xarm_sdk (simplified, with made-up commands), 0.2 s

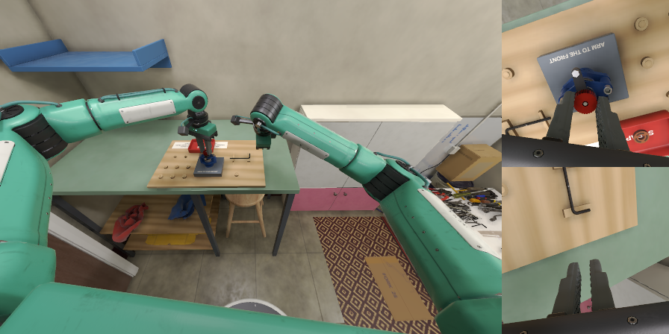R 673 31 145, 48 7 -87, 87 10 49, 11. L 644 249 117, 0 0 -100, 36 93 0, 24. Camera 138 11 537, 71 8 -70, 11 -99 0
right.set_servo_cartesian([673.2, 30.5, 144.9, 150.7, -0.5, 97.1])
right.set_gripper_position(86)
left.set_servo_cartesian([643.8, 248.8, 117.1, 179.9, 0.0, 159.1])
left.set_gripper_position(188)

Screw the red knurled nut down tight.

right.set_servo_cartesian([673.3, 30.7, 144.9, 150.7, -0.5, 97.1])
left.set_servo_cartesian([644.1, 248.7, 117.0, 180.0, 0.0, 189.0])
left.set_gripper_position(304)
